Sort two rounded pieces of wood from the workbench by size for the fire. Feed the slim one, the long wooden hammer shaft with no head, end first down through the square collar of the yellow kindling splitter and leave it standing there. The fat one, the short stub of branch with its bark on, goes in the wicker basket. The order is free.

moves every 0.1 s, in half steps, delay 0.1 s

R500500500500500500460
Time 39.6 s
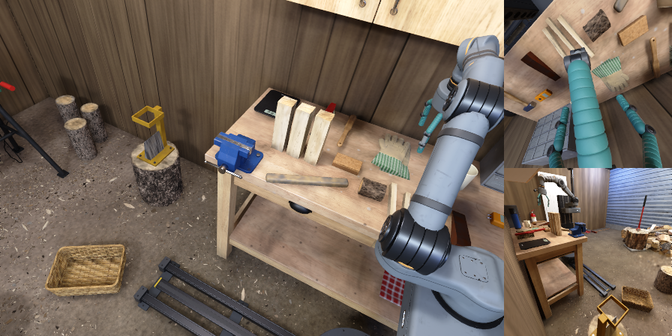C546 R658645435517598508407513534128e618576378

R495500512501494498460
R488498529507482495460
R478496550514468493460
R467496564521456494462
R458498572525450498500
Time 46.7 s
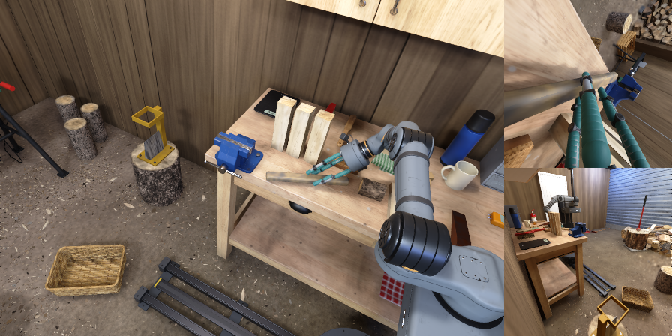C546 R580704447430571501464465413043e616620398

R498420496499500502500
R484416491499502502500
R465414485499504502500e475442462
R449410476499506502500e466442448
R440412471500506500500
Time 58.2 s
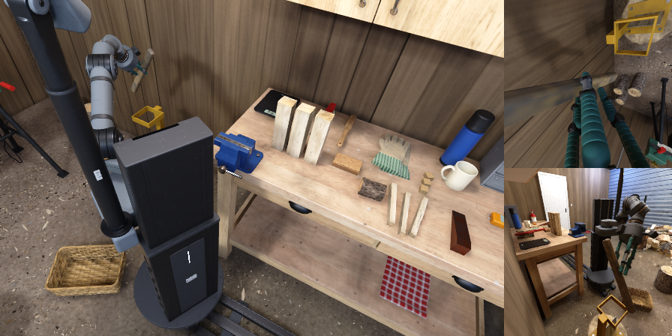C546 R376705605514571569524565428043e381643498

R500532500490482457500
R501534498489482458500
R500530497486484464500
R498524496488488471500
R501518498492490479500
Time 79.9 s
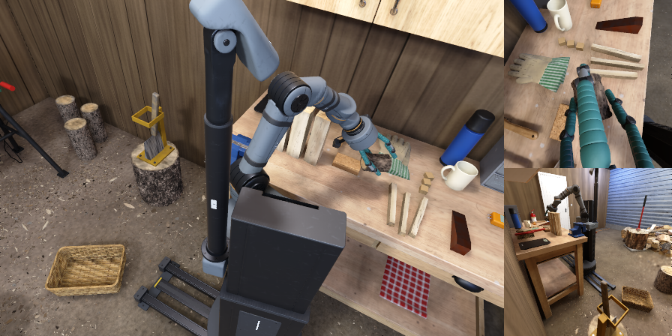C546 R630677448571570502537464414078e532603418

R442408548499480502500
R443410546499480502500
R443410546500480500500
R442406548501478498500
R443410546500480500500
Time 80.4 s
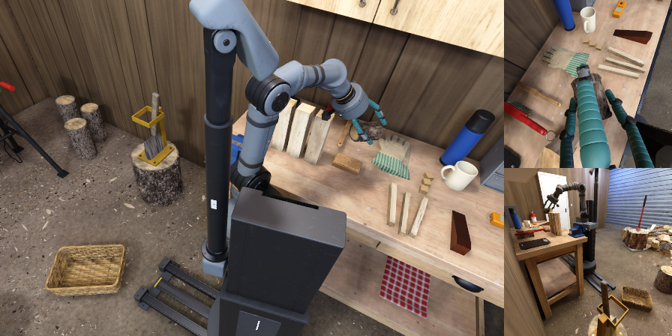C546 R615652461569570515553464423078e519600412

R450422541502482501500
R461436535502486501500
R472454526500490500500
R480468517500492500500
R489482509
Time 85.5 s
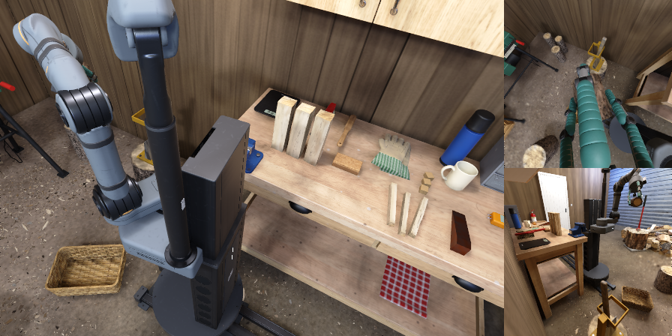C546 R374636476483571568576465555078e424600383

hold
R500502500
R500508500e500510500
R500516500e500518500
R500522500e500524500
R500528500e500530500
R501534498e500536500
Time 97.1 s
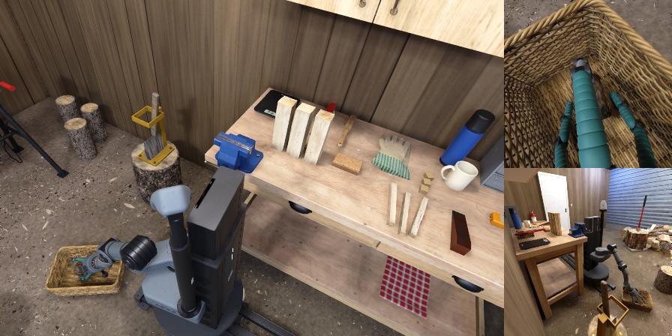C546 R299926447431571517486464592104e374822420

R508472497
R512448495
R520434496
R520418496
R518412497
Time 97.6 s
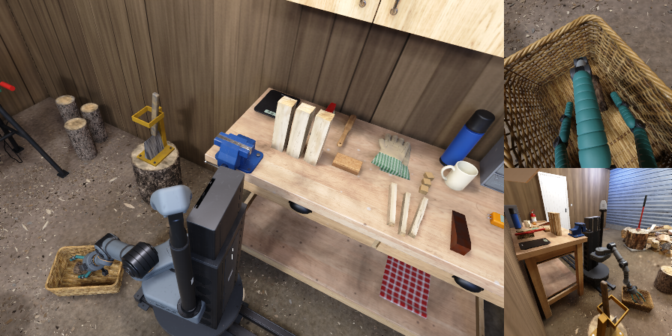C546 R303914445431570517486464592104e372804420

R513404498
R510398498
R507396498
R507396498
R505406497
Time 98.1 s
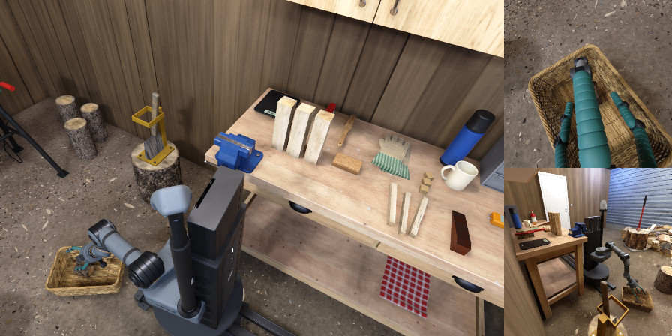C546 R306886445431570517486464592104e374776420

R504424498
R503446500
R502460501
R500480500
hold
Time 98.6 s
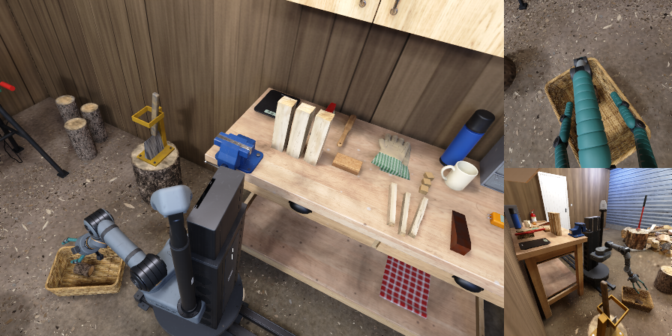C546 R308870445431570517486464592104e376763418

R500500500
hold
hold
hold
hold
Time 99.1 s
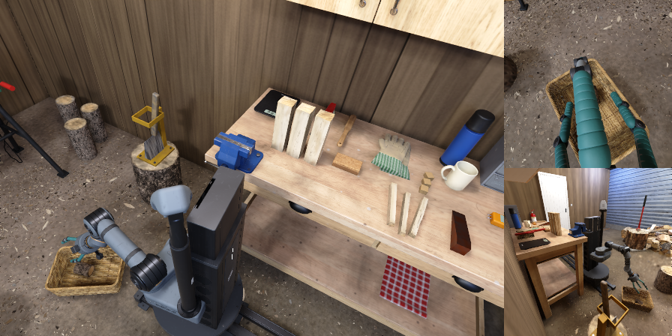C546 R308869444431571517486464592104e376763418

hold
hold
hold
hold
hold
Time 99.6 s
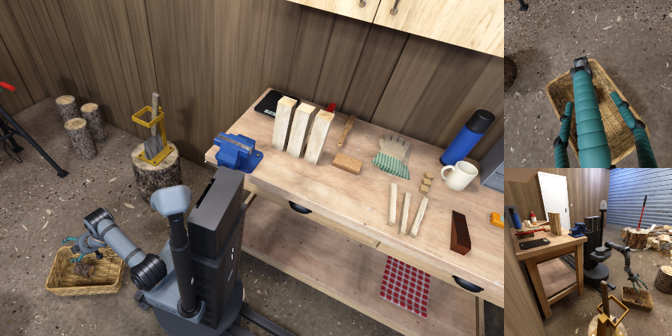C546 R308869444431571517486464592104e376763418

done
